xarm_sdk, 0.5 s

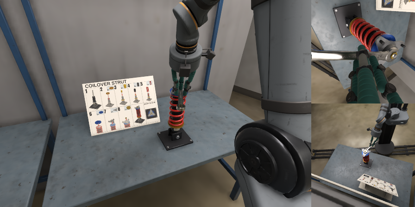R 524 -329 353, 26 -29 -92, 95 23 19, 24. Base. Camera 153 137 646, 64 -57 -52, -66 -75 0
arm.set_servo_cartesian([524.0, -328.9, 352.8, 168.3, 19.8, 99.7])
arm.set_gripper_position(157)
base.move(0.0, 0.0, 0.0)

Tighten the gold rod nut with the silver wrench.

arm.set_servo_cartesian([535.6, -321.0, 353.4, 168.3, 19.5, 91.8])
arm.set_gripper_position(87)
